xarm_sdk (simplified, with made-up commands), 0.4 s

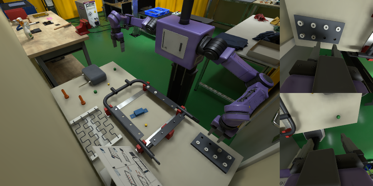R 340 -350 253, 0 0 -100, 0 -100 0, 94. L 371 510 103, 0 -1 -100, -4 -100 1, 40. Base. Camera 848 488 750, -45 -52 -73, -75 66 -2
right.set_servo_cartesian([339.7, -349.7, 252.9, -179.9, -0.1, 0.0])
right.set_gripper_position(850)
left.set_servo_cartesian([370.6, 510.5, 102.7, 179.5, 0.0, -2.4])
left.set_gripper_position(361)
base.move(0.0, 0.0, 0.0)

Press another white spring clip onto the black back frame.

right.set_servo_cartesian([339.7, -349.9, 252.7, -180.0, 0.0, 0.0])
left.set_servo_cartesian([371.4, 567.5, 56.1, 180.1, 0.1, -0.5])
base.move(-0.1, 0.0, 0.0)
